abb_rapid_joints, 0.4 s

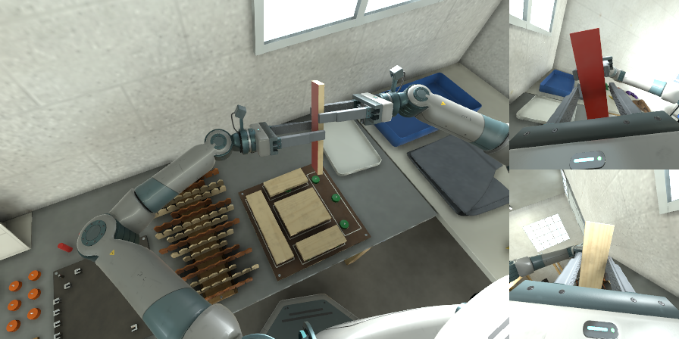R joints 75 45 -71 103 -25 36 -41, 605 -3 354, 0 100 -1, 87 0 -50, 57. L joints 71 48 -71 111 148 -29 144, 583 11 319, 7 -100 -4, -86 -8 50, 74. Torso joints 722. Base. Camera 134 222 880, 53 -5 -85, -14 -99 -3
T_ROB_R: MoveAbsJ [75.1,44.6,-70.9,103.2,-24.9,35.8,-40.7], vmax, fine, tool0;
T_ROB_R: g_MoveTo 57.5;
T_ROB_L: MoveAbsJ [70.9,48.4,-70.7,111.1,147.7,-28.6,143.6], vmax, fine, tool0;
T_ROB_L: g_MoveTo 73.9;
Set_torso [722.0];
Set_base [0.0,0.0,0.0];

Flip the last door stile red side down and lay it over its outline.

T_ROB_R: MoveAbsJ [74.4,47.8,-70.2,103.6,-23.5,38.3,-41.9], vmax, fine, tool0;
T_ROB_R: g_MoveTo 44.3;
T_ROB_L: MoveAbsJ [68.8,52.3,-67.7,111.1,149.7,-32.8,141.6], vmax, fine, tool0;
Set_base [0.1,0.1,0.0];
